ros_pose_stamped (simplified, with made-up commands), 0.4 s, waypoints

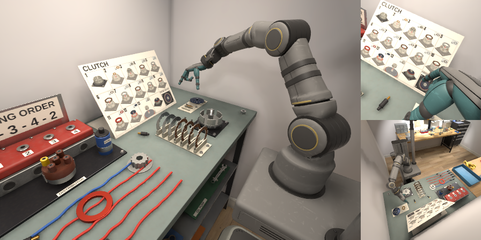R 561 -179 153, 0 39 -92, 100 0 0, 61, tips 13 -11 103, 13 89 104, 5 37 63. Base. Camera 130 521 452, 48 -71 -51, -82 -57 3
pose: {position: {x: 0.5607, y: -0.1794, z: 0.1531}, orientation: {x: -0.693, y: -0.693, z: -0.139, w: 0.139}}
gripper: {position: 0.0607}
thumb: {thumb_x: 0.0127, thumb_y: -0.0106, thumb_z: 0.1032}
index: {index_x: 0.0131, index_y: 0.0888, index_z: 0.1039}
middle: {middle_x: 0.0050, middle_y: 0.0366, middle_z: 0.0626}
base: {forward: 0.0000, left: 0.0000, turn_left: 0.000}

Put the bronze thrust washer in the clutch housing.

pose: {position: {x: 0.5602, y: -0.1783, z: 0.1536}, orientation: {x: -0.694, y: -0.693, z: -0.139, w: 0.138}}
thumb: {thumb_x: 0.0126, thumb_y: -0.0103, thumb_z: 0.1033}
index: {index_x: 0.0138, index_y: 0.0890, index_z: 0.1043}
middle: {middle_x: 0.0049, middle_y: 0.0367, middle_z: 0.0624}
base: {forward: 0.0100, left: -0.0151, turn_left: 0.001}
